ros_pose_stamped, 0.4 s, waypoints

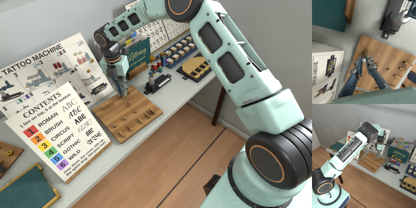R 641 -38 52, 0 0 -100, -85 -52 0, 13. Base. Camera 78 279 682, 48 -44 -76, -72 -69 -5
pose: {position: {x: 0.6410, y: -0.0376, z: 0.0517}, orientation: {x: 0.872, y: -0.490, z: -0.002, w: 0.000}}
gripper: {position: 0.0130}
base: {forward: 0.0000, left: 0.0000, turn_left: 0.000}

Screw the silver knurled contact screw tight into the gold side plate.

pose: {position: {x: 0.6377, y: -0.0478, z: 0.1114}, orientation: {x: 0.903, y: -0.430, z: -0.001, w: 0.000}}
gripper: {position: 0.0000}
base: {forward: -0.0001, left: 0.0000, turn_left: 0.000}
